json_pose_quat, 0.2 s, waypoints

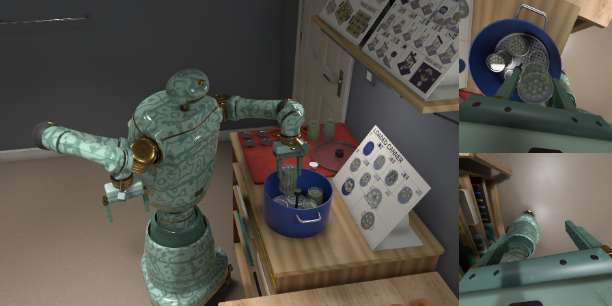R 230 -420 195, 0 0 -100, -48 -88 0, 110. L 563 42 227, 10 -8 -99, -63 -78 0, 60. Base. Camera 1132 -1045 1100, -51 66 -54, 80 60 -1
{"right": {"position": [0.230, -0.420, 0.195], "rotation": [0.002, 0.969, -0.248, 0.002], "gripper": 0.110}, "left": {"position": [0.563, 0.042, 0.227], "rotation": [0.023, 0.941, -0.331, 0.062], "gripper": 0.060}, "base": [0.000, 0.000, 0.000]}

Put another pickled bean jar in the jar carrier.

{"right": {"position": [0.229, -0.420, 0.195], "rotation": [0.000, 0.969, -0.248, 0.003]}, "left": {"position": [0.569, 0.021, 0.192], "rotation": [0.024, 0.949, -0.308, 0.068], "gripper": 0.050}, "base": [0.000, 0.000, -0.001]}
